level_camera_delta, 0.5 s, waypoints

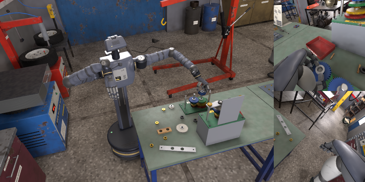R -230 820 1090, 0 100 0, 33 0 -94, 96, tips 15 -12 123, 21 106 124, 4 106 125, -13 107 122, -28 104 102. L 477 1072 1340, -18 89 -43, -92 0 39, 12, tips 18 -27 107, 17 -65 108, 6 -45 62, -11 -43 56, -22 -42 50. Base. Camera 1230, -5 60 80, 100 9 0

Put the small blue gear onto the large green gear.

R499500500 L499532500500500500488t501489495i502514493m500500500r500500500l500500500 B500500500
